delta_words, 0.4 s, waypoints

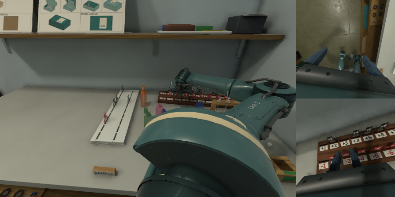R 183 345 688, 11 71 70, 99 1 -16, 28. L -518 158 -53, 0 100 0, 39 0 92, 110. Base. Head -67 29. Camera 405, 0 49 87, 100 0 0

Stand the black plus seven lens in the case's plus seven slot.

R left 10 up 37 away 3 tipaway 1 ccw 4 tipright 1 open 11 B500500500
